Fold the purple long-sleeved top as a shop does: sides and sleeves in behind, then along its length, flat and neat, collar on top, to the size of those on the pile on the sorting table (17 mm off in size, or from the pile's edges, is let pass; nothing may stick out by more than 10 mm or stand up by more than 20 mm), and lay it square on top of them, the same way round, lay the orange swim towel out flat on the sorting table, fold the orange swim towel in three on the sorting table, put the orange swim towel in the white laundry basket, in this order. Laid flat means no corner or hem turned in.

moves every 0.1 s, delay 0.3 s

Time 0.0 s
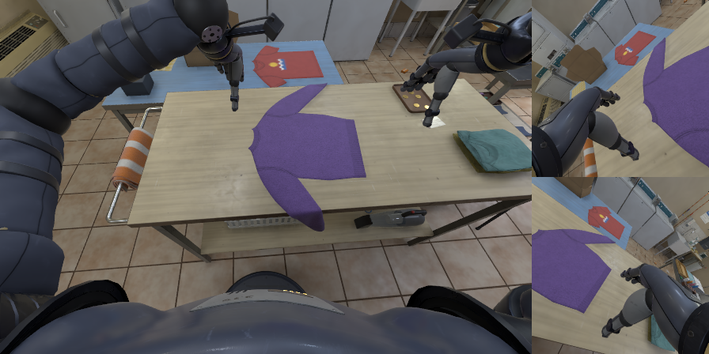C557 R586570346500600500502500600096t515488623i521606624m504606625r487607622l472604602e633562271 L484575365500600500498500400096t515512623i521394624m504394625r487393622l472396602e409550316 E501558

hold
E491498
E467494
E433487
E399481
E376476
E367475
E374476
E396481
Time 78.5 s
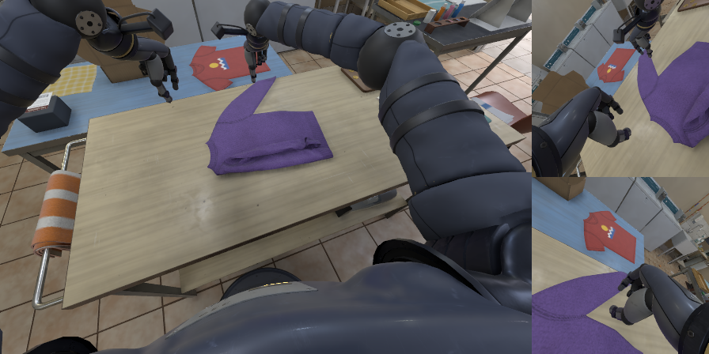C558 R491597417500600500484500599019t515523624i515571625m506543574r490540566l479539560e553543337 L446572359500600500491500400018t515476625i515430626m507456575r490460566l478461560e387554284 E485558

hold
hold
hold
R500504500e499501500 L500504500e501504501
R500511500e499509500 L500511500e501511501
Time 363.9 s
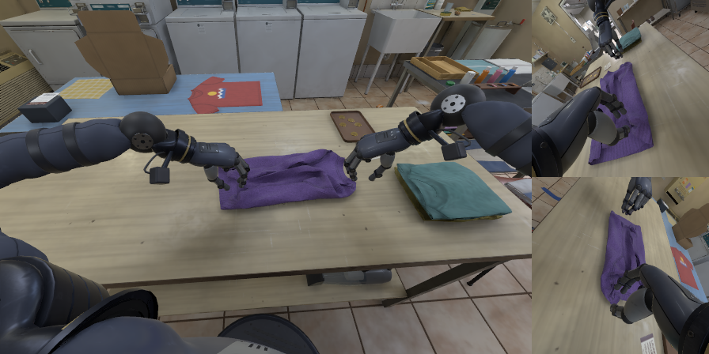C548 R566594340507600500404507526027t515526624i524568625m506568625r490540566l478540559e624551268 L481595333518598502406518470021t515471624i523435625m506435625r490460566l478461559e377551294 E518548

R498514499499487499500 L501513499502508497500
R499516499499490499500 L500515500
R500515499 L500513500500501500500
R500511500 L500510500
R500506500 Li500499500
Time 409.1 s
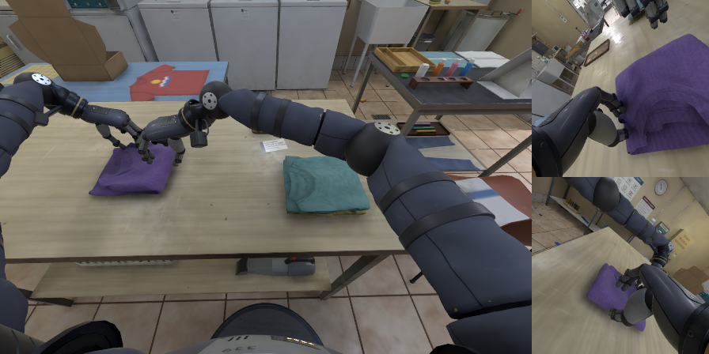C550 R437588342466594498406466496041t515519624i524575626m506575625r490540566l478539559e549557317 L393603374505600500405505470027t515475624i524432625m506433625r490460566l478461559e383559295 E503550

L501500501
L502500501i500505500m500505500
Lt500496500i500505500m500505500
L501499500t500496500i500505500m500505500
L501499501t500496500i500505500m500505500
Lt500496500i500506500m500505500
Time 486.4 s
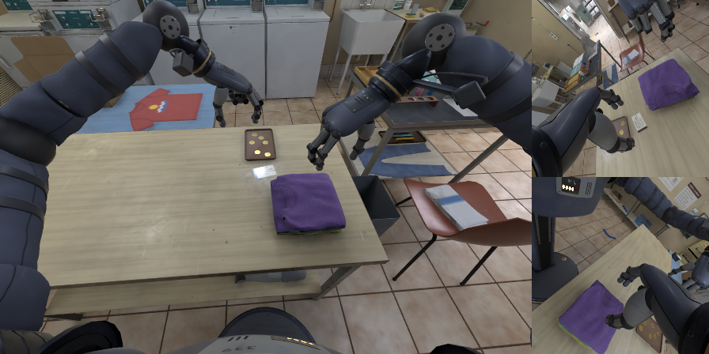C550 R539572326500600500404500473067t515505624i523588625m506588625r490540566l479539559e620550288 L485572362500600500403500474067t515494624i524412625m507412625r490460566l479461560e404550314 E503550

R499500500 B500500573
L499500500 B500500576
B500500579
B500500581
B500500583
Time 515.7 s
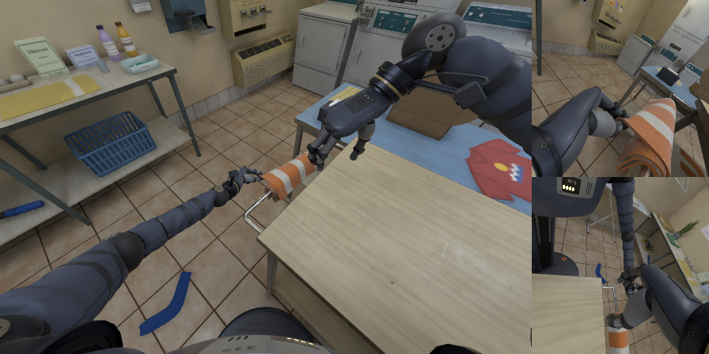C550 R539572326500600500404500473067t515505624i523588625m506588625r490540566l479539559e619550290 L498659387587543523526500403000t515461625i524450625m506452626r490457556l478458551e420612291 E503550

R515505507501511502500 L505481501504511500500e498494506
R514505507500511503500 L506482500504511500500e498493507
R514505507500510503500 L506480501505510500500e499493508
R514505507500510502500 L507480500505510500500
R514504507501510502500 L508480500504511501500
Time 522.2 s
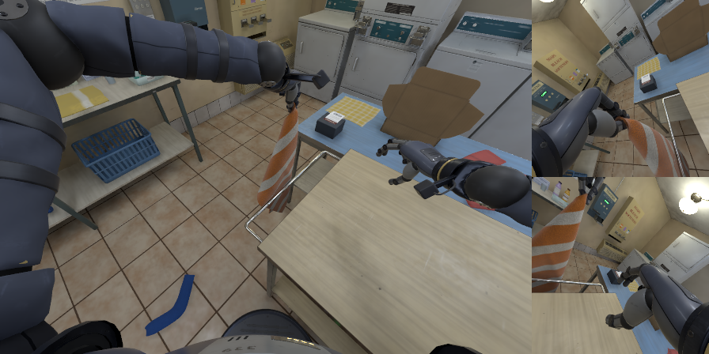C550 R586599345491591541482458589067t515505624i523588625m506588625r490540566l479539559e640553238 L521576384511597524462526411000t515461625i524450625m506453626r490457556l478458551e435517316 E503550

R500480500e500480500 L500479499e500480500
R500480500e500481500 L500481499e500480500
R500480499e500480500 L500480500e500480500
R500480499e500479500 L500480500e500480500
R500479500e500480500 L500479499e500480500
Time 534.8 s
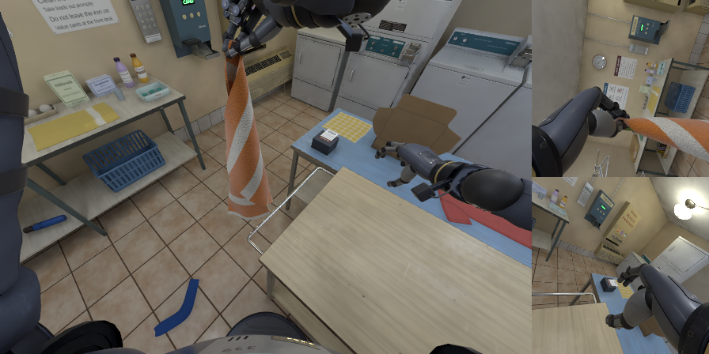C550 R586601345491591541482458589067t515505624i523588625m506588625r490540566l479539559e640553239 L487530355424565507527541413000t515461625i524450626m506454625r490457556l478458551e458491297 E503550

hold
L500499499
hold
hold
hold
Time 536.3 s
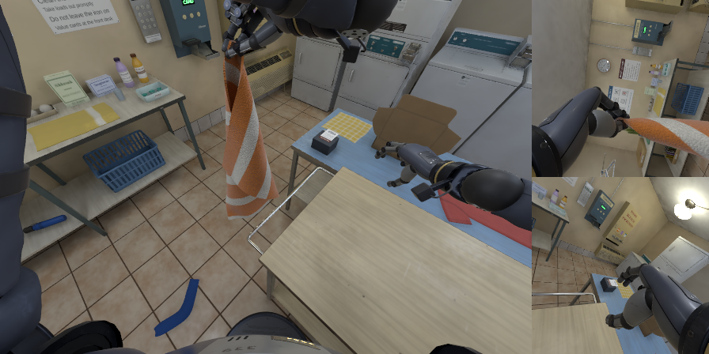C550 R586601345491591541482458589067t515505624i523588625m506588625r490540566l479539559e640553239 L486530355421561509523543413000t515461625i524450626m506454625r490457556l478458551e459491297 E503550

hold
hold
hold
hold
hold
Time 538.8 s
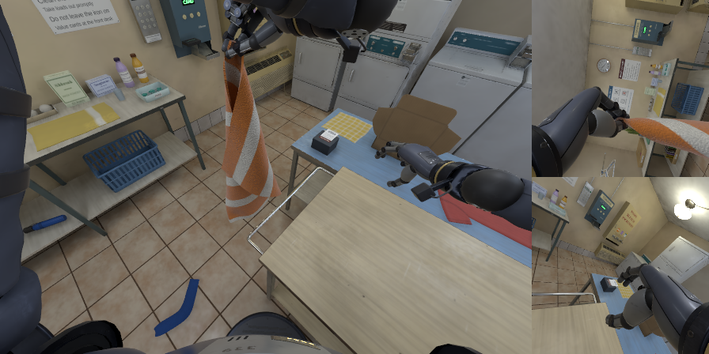C550 R586601345491591541482458589067t515505624i523588625m506588625r490540566l479539559e640553239 L486530355421561509523543413000t515461625i524450626m506454625r490457556l478458551e459491297 E503550

L495500507498505499500
L493500511497508498500e481502504
L492501514496510497500e477502505
L491503515496511496500e476501503
L491504515496511496500
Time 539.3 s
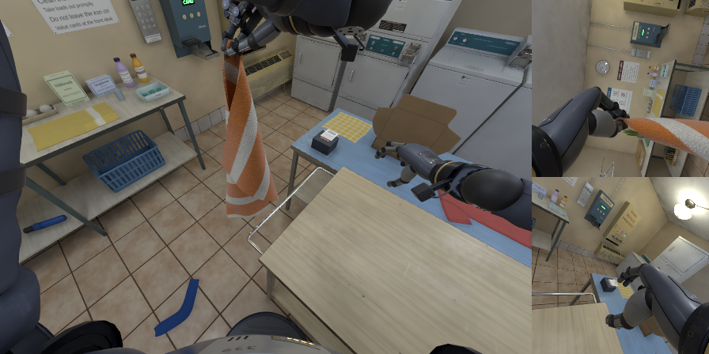C550 R586601345491591541482458589067t515505624i523588625m506588625r490540566l479539559e640553239 L486530357422562510521541411000t515461625i524450626m506454625r490457556l478458551e457491297 E503550

L493504514496512497500
L494504514496512497500
L494506514496511496500e475508506
L493507514495511496500e475510507
L493507514495511496500
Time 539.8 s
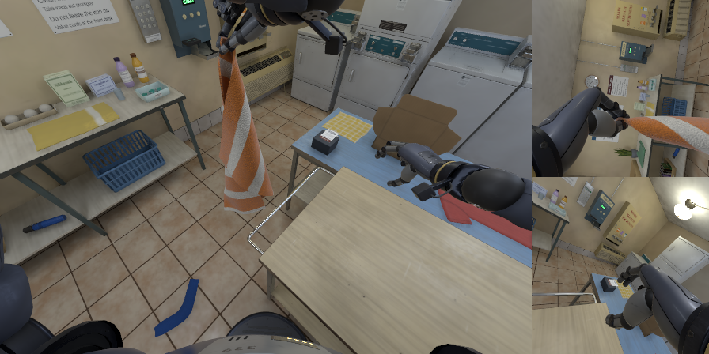C550 R586601345491591541482458589067t515505624i523588625m506588625r490540566l479539559e640553238 L482531365429567520505534406000t515461625i524450626m506453625r490457556l478458551e445491299 E503550

L494507513496511496500
L495508512496511497500
L496510513496512497500
L496512514496512496500
L495514514496511496500
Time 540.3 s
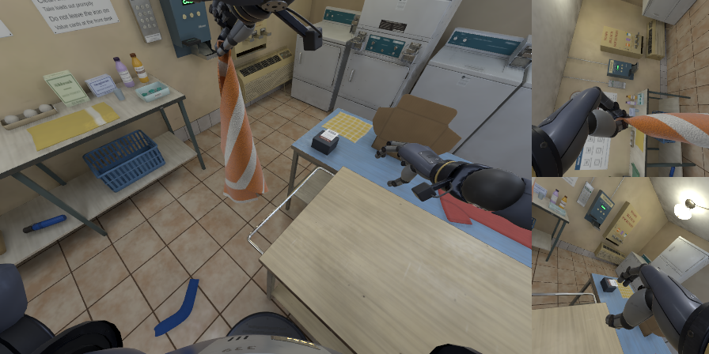C550 R586601345491591541482458589067t515505624i523588625m506588625r490540566l479539559e640553238 L479535372437573527489526404000t515461625i524450626m506453625r490457556l478458551e433496302 E503550

L495518514496511496500
L496520513496511496500
L497521512496511496500e483513503
L497521510496511497500
L498521506496511497500
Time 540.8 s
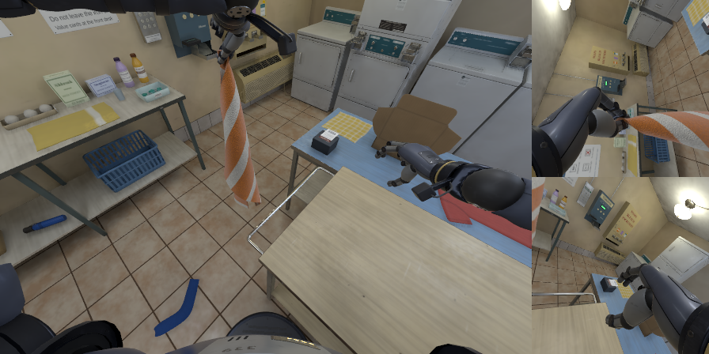C550 R586601345491591541482458589067t515505624i523588625m506588625r490540566l479539559e640553238 L477543380450579534469520407000t515461625i524450626m506453625r490457556l478458551e422502304 E503550

L499521504496510497500
L499522504497509497500
L499524503497508497500
L499525502497507497500
L499526502497507498500e492512502
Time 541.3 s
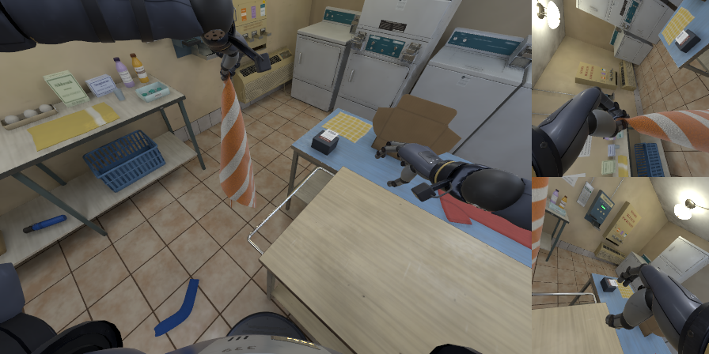C550 R586601345491591541482458589067t515505624i523588625m506588625r490540566l479539559e640553239 L477554385460584536454516413000t515461625i524450625m506453625r490457556l478458551e414510306 E503550

L499527501497507498500e492512502
L500527501497507497500e492514502
L500522500498506498500
L499515500499504499500
L499507500
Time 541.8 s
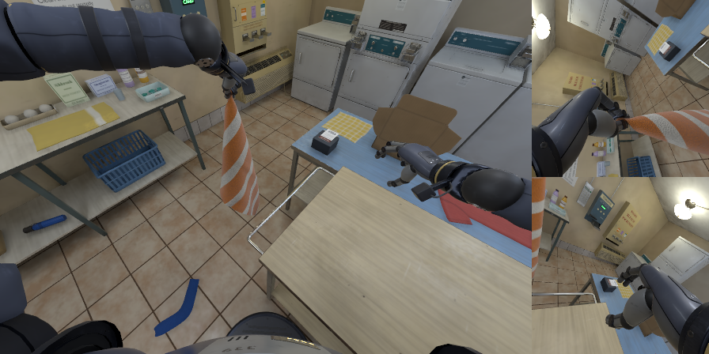C550 R586601345491591541482458589067t515505624i523588625m506588625r490540566l479539559e640553238 L477569387470588536442513420000t515461625i524450625m506453625r490457556l478458551e409518308 E503550

hold
L501500499
hold
hold
hold
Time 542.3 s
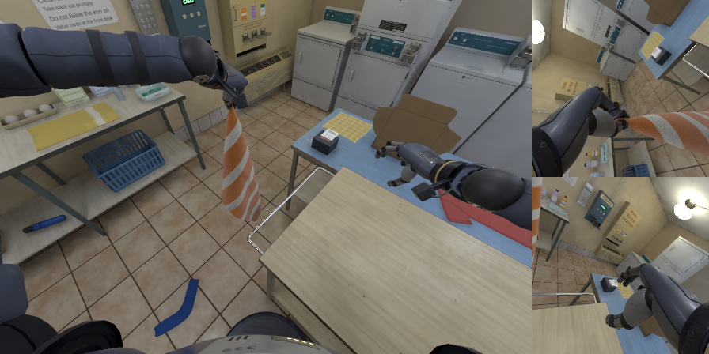C550 R586601345491591541482458589067t515505624i523588625m506588625r490540566l479539559e640553238 L477576387474589536437513423000t515461625i524450625m506453625r490457556l478458551e407522308 E503550

R499503500 L499503500
R500508500e500509500 L499508500e500508500
R500515500e500517500 L500515500e500515500
R500521499e500521500 L501520500e500520500
R500525500e500521501 L501524500e500522501
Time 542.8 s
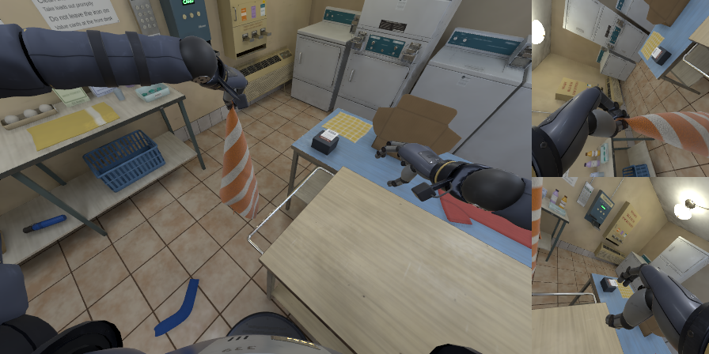C550 R586601345491591541482458589067t515505624i523588625m506588625r490540566l479539559e640553239 L477576387474589536437513423000t515461625i524450625m506453625r490457556l478458551e407522308 E503550

R500524500e500521501 L500524499e499522500
R499522500e500521501 L499521499e499521500
R499519499e500520500 L499519500e500520500
R500519499e500520500 L500518500e500519500
R500519500e500519500 L500519499e500519500
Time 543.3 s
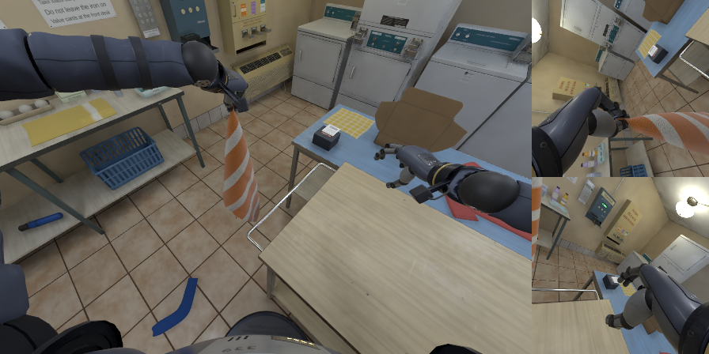C550 R586603345491591541482458589067t515505624i523588625m506588625r490540566l479539559e640555239 L477578387474590536437512423000t515461625i524450625m506453625r490457556l478458551e407524309 E503550

R500519500e500519501 L501518499e500519500
R500518500e500519500 L500518500e500519500
R500518499e500519500 L500517500e500518500
R500517499e500518500 L500517500e500518499
R500519500e500520500 L500519499e500520499
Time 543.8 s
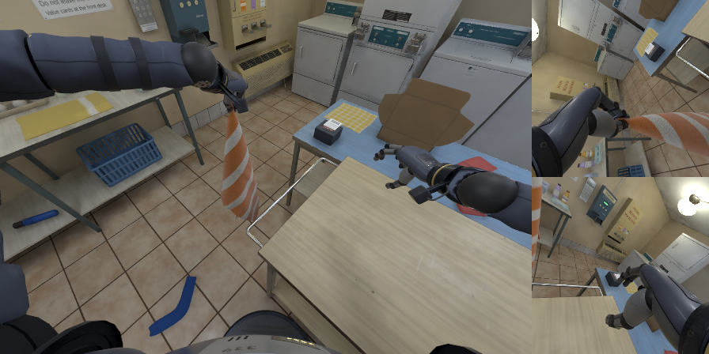C550 R586603345491591541482458589067t515505624i523588625m506588625r490540566l479539559e640554239 L477578387474589536437513423000t515461625i524450625m506453625r490457556l478458551e406523309 E503550

R500522500e500523501 L500522499e500522500
R500523500e500522500 L500522500e500522500
R500521500e500521500 L500521500e500521500
R500519500e500521500 L500520500e500521500
R500517499e500521499 L500517499e500519499
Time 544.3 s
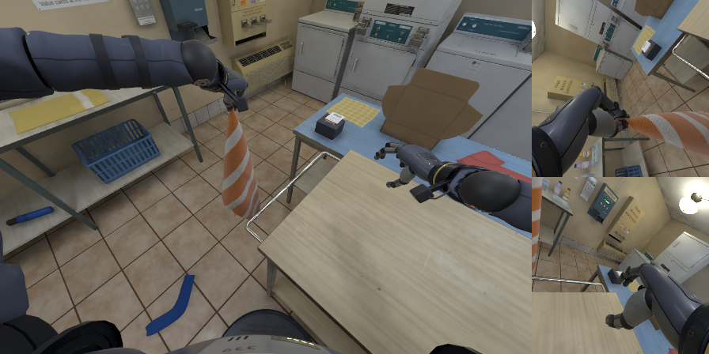C550 R586602345491591541482458589067t515505624i523588625m506588625r490540566l479539559e640554239 L477577387474589536437513423000t515461625i524450625m506453625r490457556l478458551e407522309 E503550

R500511499e500517499 L500511499e500515499
L500504500
R500501500
hold
hold
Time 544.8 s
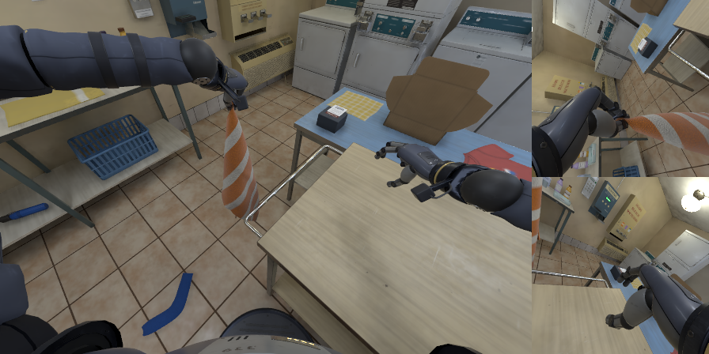C550 R586601345491591541482458589067t515505624i523588625m506588625r490540566l479539559e640553238 L477576387474589536437513423000t515461625i524450625m506453625r490457556l478458551e407522308 E503550

hold
hold
L500500499
hold
hold
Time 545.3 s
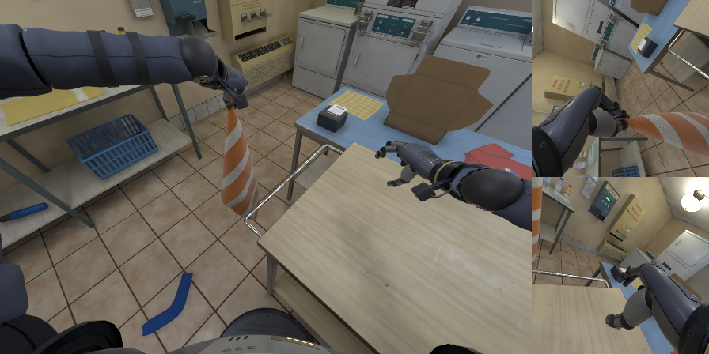C550 R586601345491591541482458589067t515505624i523588625m506588625r490540566l479539559e640554238 L477576387474589536437513423000t515461625i524450625m506453625r490457556l478458551e407522308 E503550

hold
hold
hold
hold
hold
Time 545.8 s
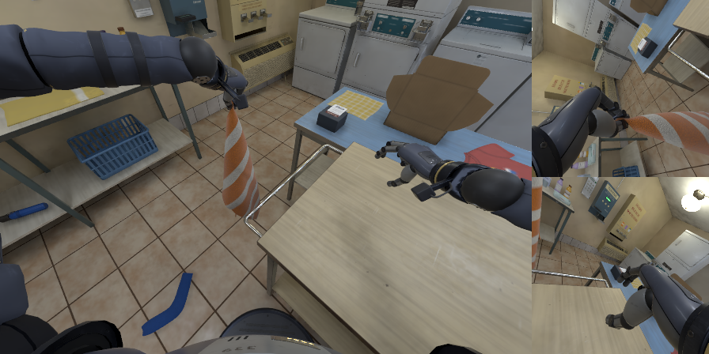C550 R586601345491591541482458589067t515505624i523588625m506588625r490540566l479539559e640554239 L477576387474589536437513423000t515461625i524450625m506453625r490457556l478458551e407522308 E503550

hold
hold
hold
hold
hold
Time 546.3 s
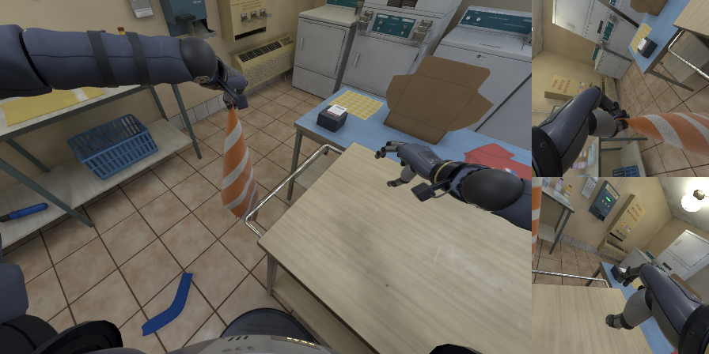C550 R586601345491591541482458589067t515505624i523588625m506588625r490540566l479539559e640554239 L477576387474589536437513423000t515461625i524450625m506453625r490457556l478458551e407522308 E503550

hold
hold
hold
hold
hold
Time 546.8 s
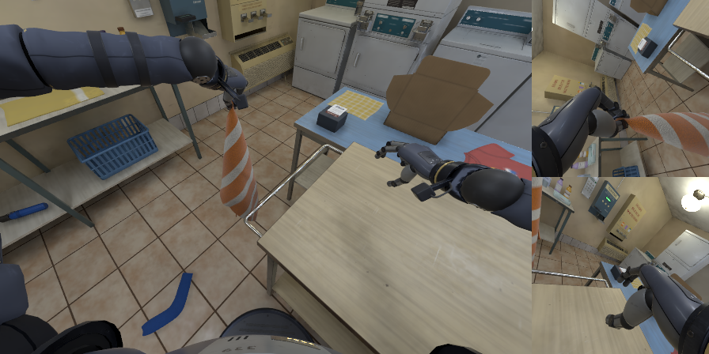C550 R586601345491591541482458589067t515505624i523588625m506588625r490540566l479539559e640554239 L477576387474589536437513423000t515461625i524450625m506453625r490457556l478458551e407522308 E503550

hold
hold
hold
hold
hold
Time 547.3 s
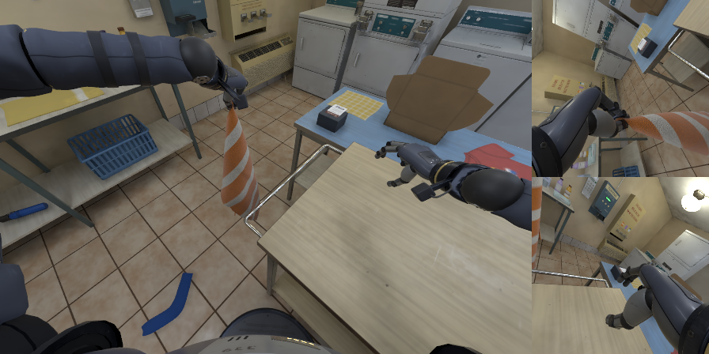C550 R586601345491591541482458589067t515505624i523588625m506588625r490540566l479539559e640554239 L477576387474589536437513423000t515461625i524450625m506453625r490457556l478458551e407522308 E503550

hold
hold
hold
hold
hold
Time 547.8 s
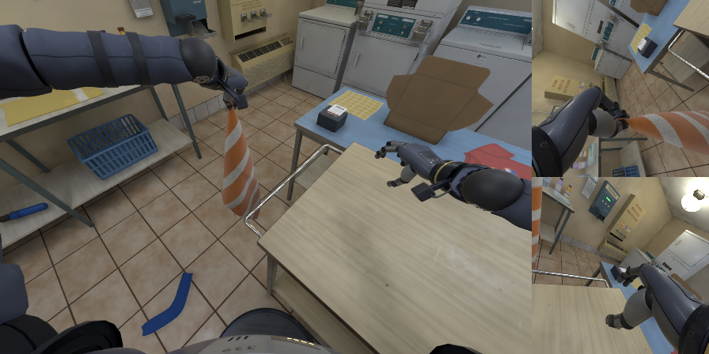C550 R586601345491591541482458589067t515505624i523588625m506588625r490540566l479539559e640554239 L477576387474589536437513423000t515461625i524450625m506453625r490457556l478458551e407522308 E503550

hold
hold
B499500497
B497500489
B494500478
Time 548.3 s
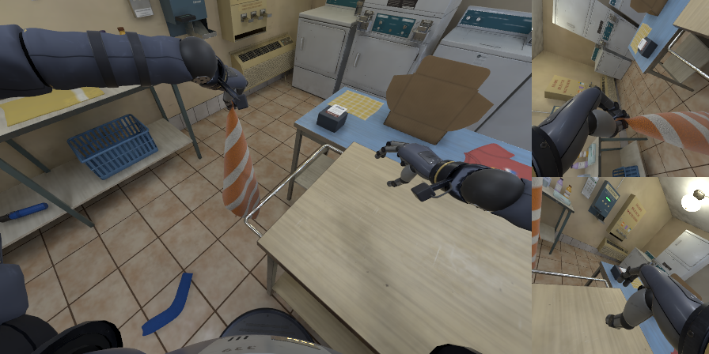C550 R586601345491591541482458589067t515505624i523588625m506588625r490540566l479539559e640554239 L477576387474589536437513423000t515461625i524450625m506453625r490457556l478458551e407522308 E503550

R501499498 B490500466
R502499497 L503498498 B487501455
B485501446
B483501439
R501500499 L500500500 B480501433
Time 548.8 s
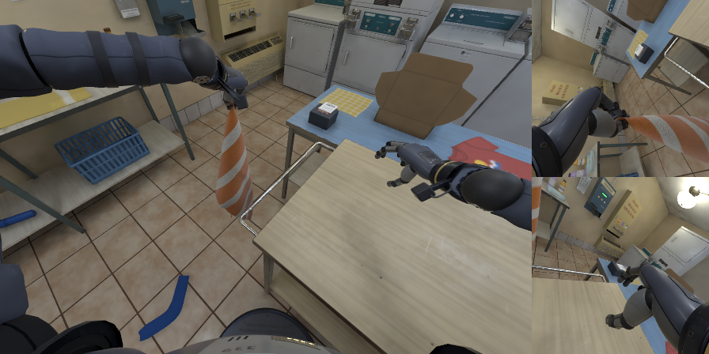C550 R586601345491591541482458589067t515505624i523588625m506588625r490540566l479539559e641553238 L477576387474590536437513423000t515461625i524450625m506453625r490457556l478458551e407522308 E503550

L500500500 B479501426
B478502422
L501498498500501500500 B477502420
R500500499500501500500 B476502420
B477502421
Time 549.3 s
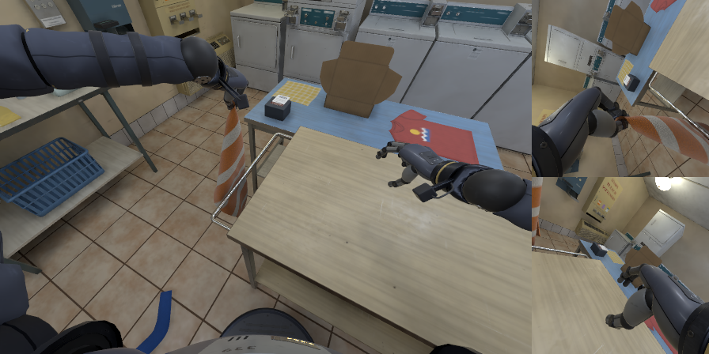C550 R586601345491591541482458589067t515505624i523588625m506588625r490540566l479539559e640553238 L477576387474590536437512423000t515460625i524451625m506453625r490457556l478458551e407522308 E503550

B478502423
L499500500 B479502428
B481501433
B483501440
R499500501 B485501448
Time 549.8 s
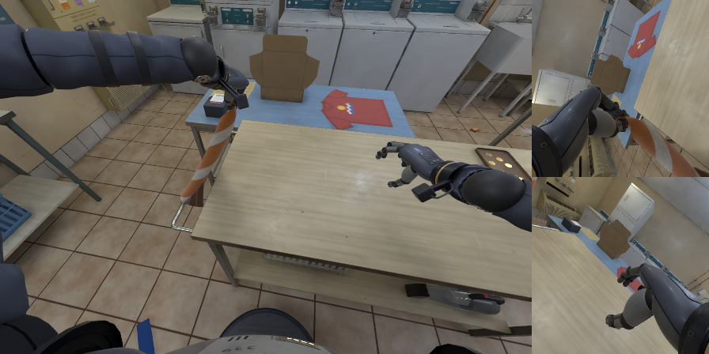C550 R586601345492591541482458589067t515505624i523588625m506588625r490540566l479539559e640553238 L477576387474590536437512424000t515460625i524451625m506454625r490457556l478458551e407522309 E503550

L498500500 B487501457
B490501467
L498500500 B494501478
R498500501 B497500489
R498500502500499500500 L498501502
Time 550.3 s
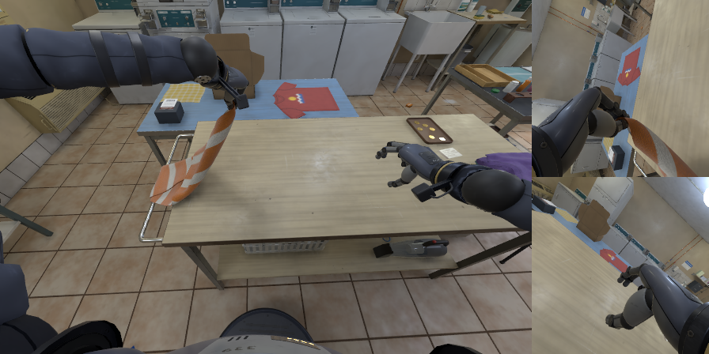C550 R586601345491591541482458589067t515505624i523588625m506588625r490540566l479539559e640553236 L477576387474589536437512424000t515460625i524451625m506454625r490457556l478458551e408522309 E503550

R498500502
L499500500
hold
hold
L500499499500499500500
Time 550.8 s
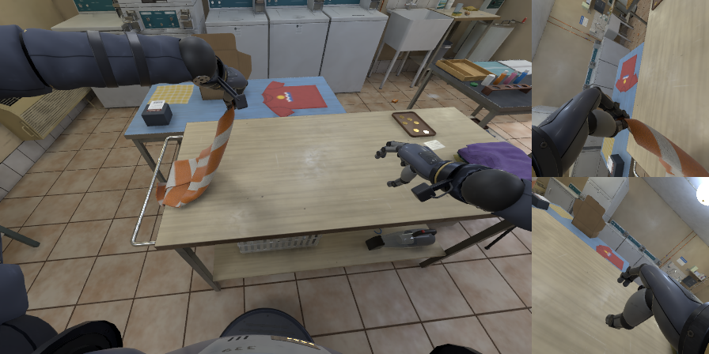C550 R586601345491591541482458589067t515505624i523588625m506588625r490540566l479539559e640553238 L477576387474590536437512424000t515460625i524451625m506454625r490457556l478458551e406522308 E503550

L500500500
hold
hold
hold
hold
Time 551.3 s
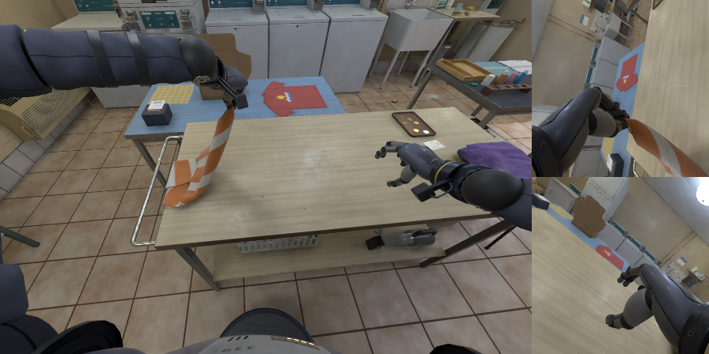C550 R586601345491591541482458589067t515505624i523588625m506588625r490540566l479539559e640554238 L477576387474590536437513423000t515460625i524451625m506454625r490457556l478458551e407522308 E503550

hold
hold
hold
hold
hold
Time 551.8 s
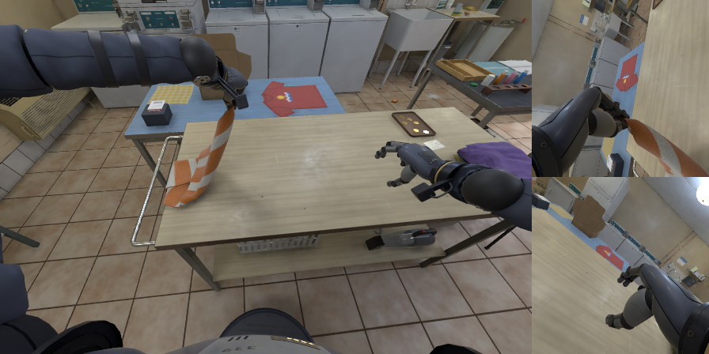C550 R586601345491591541482458589067t515505624i523588625m506588625r490540566l479539559e640554239 L477576387474590536437512423000t515460625i524451625m506454625r490457556l478458551e407522309 E503550

hold
hold
hold
hold
hold
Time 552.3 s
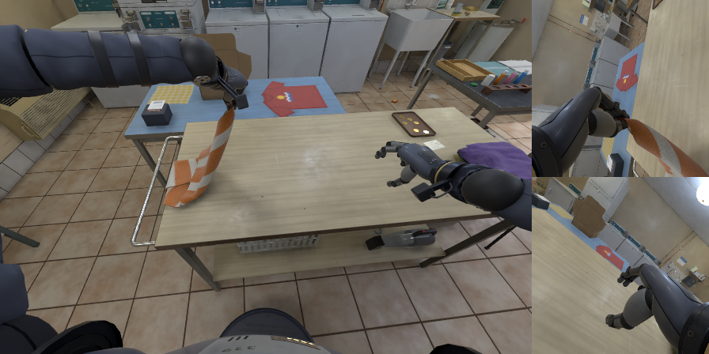C550 R586601345491591541482458589067t515505624i523588625m506588625r490540566l479539559e640554238 L477576387474590536437512423000t515460625i524451625m506454625r490457556l478458551e407522309 E503550

hold
hold
hold
hold
hold
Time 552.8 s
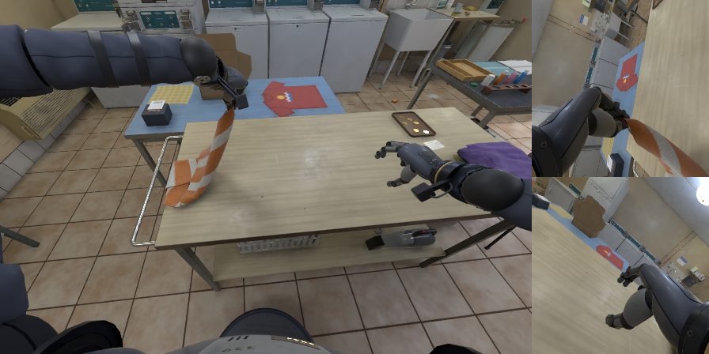C550 R586601345491591541482458589067t515505624i523588625m506588625r490540566l479539559e640554238 L477576387474590536437512423000t515460625i524451625m506454625r490457556l478458551e407522309 E503550

hold
hold
hold
hold
hold
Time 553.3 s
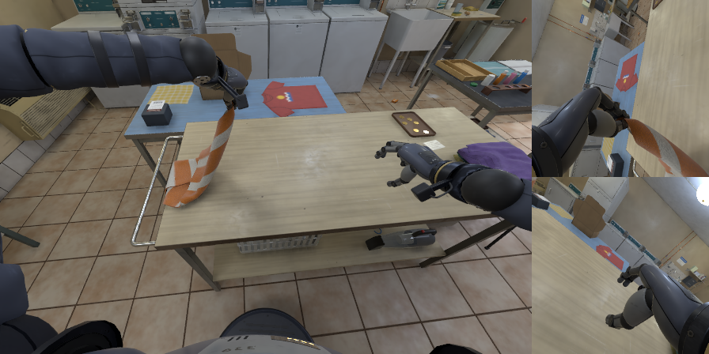C550 R586601345491591541482458589067t515505624i523588625m506588625r490540566l479539559e640554238 L477576387474590536437512423000t515460625i524451625m506454625r490457556l478458551e407522309 E503550

hold
hold
R502501501t500503500i500497500m500497500 L505505499
R505502503499500500500t500511500i500488500m500489500 L511511499499501500500
R507503505498500500500t500512500i500487500m500488500 L518518499498502500500
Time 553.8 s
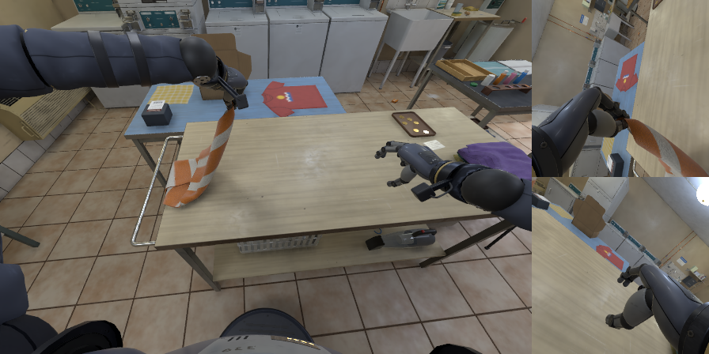C550 R586601345491591541482458589067t515505624i523588625m506588625r490540566l479539559e640554238 L477576387474590536437512423000t515460625i524451625m506454625r490457556l478458551e407522308 E503550

R509503506498500500500t500506500i500494500m500493500 L522521500498503500500
R510504506497500499500t500505499i500498500m500498499r500500499 L525524499498503500500
R509504506t500501500i500498500m500497500r500499500 L524524498498503499500
R509503506498501499500t500503500r500500501 L524523498498503499500e518509510
R509503506497501500500t500505500i500497500m500496500r500500499 L524523498498503499500e519509510
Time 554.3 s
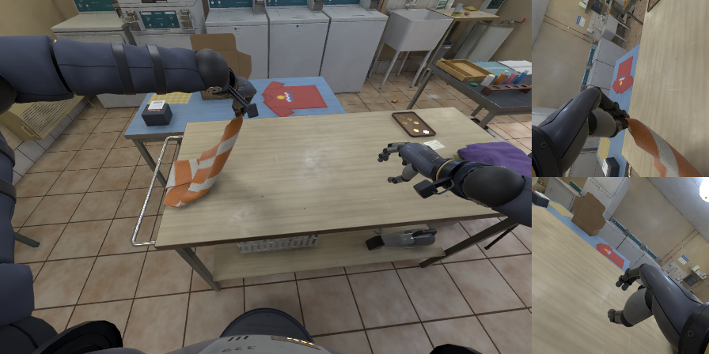C550 R588602346491591540482459589046t515515625i523576625m506578626r490540566l479539559e640554239 L482582386474590535436511424000t515460625i524451625m506454625r490457556l478458551e411525312 E503550

R509504506497500500500t500502500i500499500m500499500r500501500 L524523497499503500500e519511510
R510504506498500499500 L524523497498503500500e518513509
R510504506498500499500r500500501 L524523498498503499500e520514509
R510504506498500500500 L524523498498502499500e520514508
R509504506498501500500 L524523497498503500500e521512507
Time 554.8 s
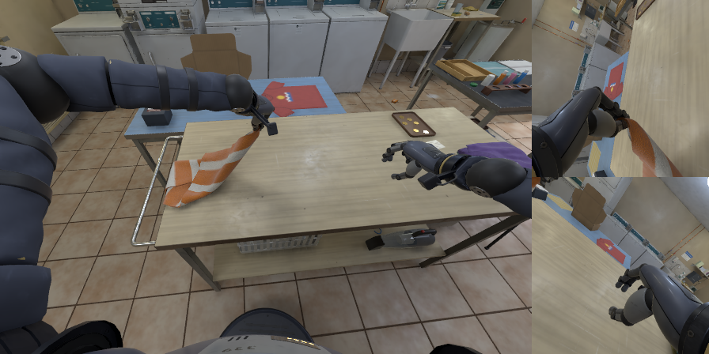C550 R593604350492593535482464592038t515520624i523574625m506573625r490540566l479539559e640555241 L495594385477592532432509427000t515460625i524451625m506454625r490457556l478458551e421531318 E503550

R509504505497501499500 L525523497498503500500
R510504505497500499500 L525522497498503499500
R510504506498500500500 L525522497498503499500
R509504506498500500500 L524522497498503499500
R509503506498500499500 L524522497498503500500
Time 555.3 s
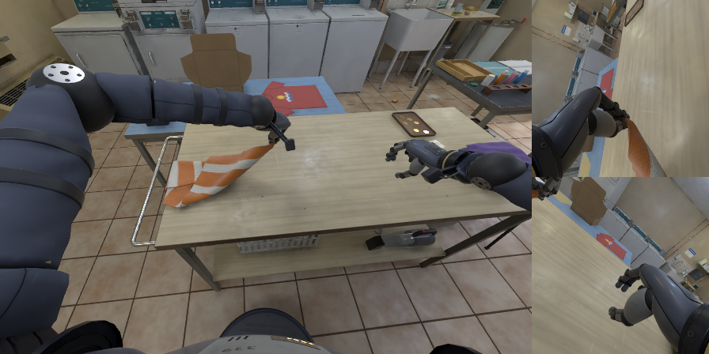C550 R599607353494595531482469593039t515520624i523573625m506574625r490540566l479539559e640555244 L510608384479593530428506430000t515460625i524451625m506454625r490457556l478458551e433538322 E503550

R509503506497500499500 L524522497498503500500
R510504506497501499500 L525522497498503499500
R510504506498501499500 L525522497498503499500e524514501
R509503506498500500500 L525522496498503500500
R509503506498500500500 L525521496498504500500
